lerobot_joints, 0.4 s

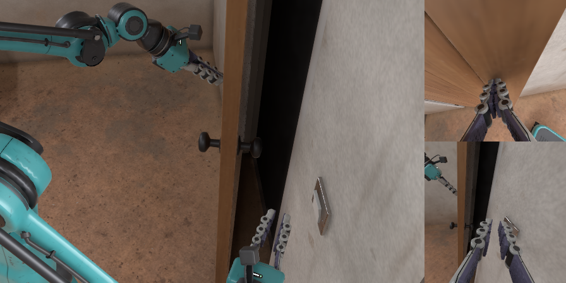R joints 75 8 138 79 93 90, 367 -455 1343, 93 31 -20, 32 -95 -1, 15. L joints -19 19 121 23 50 146, 629 -117 1269, 50 -50 -71, -71 -71 0, 0. Torso joints 340. Camera -114 -678 2261, 48 37 -80, 62 -78 1
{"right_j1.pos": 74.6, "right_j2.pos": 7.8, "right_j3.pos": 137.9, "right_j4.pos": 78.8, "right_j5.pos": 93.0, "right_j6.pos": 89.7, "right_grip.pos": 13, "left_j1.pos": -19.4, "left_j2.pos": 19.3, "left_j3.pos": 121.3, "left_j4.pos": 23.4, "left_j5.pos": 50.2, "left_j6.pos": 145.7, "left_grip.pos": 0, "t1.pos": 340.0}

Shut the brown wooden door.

{"right_j1.pos": 64.8, "right_j2.pos": -5.2, "right_j3.pos": 131.7, "right_j4.pos": 64.4, "right_j5.pos": 71.6, "right_j6.pos": 98.7, "right_grip.pos": 0, "left_j1.pos": -24.3, "left_j2.pos": 27.8, "left_j3.pos": 117.2, "left_j4.pos": 19.7, "left_j5.pos": 48.2, "left_j6.pos": 151.5, "left_grip.pos": 0, "t1.pos": 340.0}
